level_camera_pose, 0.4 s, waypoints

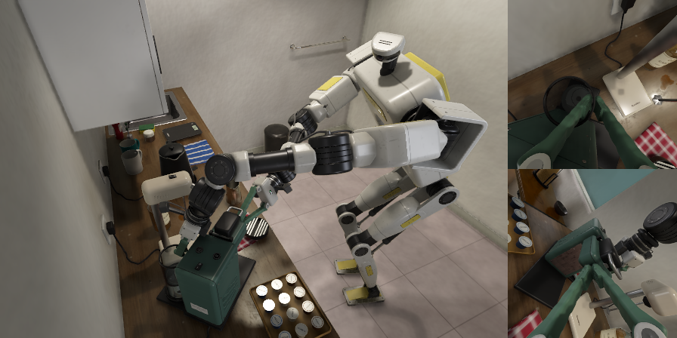R -59 726 680, -59 17 -79, -37 -92 8, 0. L -239 765 600, -43 90 1, 20 8 98, 2. Camera 916, -1 61 79, 100 2 0
R485681420441517421463408508000 L440691400457590501520508598002

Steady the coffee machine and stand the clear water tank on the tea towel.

R485681420441518421463408507000 L440689399459591504519505598000
